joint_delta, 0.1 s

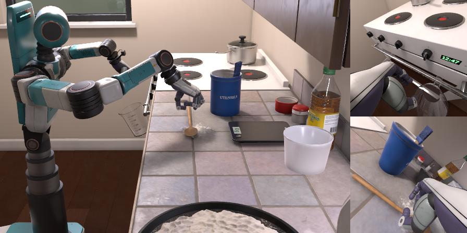R joints 104 46 -82 94 67 -77 49, 656 -190 964, 0 0 -100, 100 1 0, 10, tips 18 27 104, 18 68 105, 6 36 87, -9 31 79, -18 32 70. L joints 120 115 -104 136 69 -80 89, 353 435 870, 16 -40 -90, -50 -82 27, 34, tips 15 -23 122, 23 -72 123, 6 -72 123, -9 -32 78, -18 -32 70. Torso joints 267. Camera 619 -1641 1519, -1 93 -37, 100 1 -1

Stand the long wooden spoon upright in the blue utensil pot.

R499501500502500500501501t500500500i500500500m500500500r500500500l501499501 L500500500500500500500501t500500500i500500500m500500500r500500500l500500501
